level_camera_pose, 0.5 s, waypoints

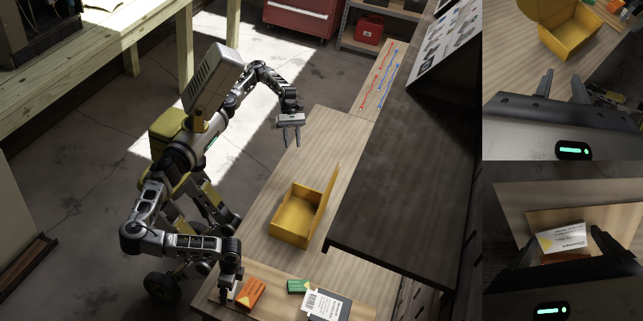R 28 1322 767, 0 100 0, 25 0 97, 103. L 269 1190 1332, 12 64 -76, -99 0 -16, 35. Base. Camera 1347, 4 70 72, 100 -5 0
R507830442500600500525500597103 L567797583512564424401500484035 B500500500

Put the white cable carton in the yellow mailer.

R507830442500600500525500597077
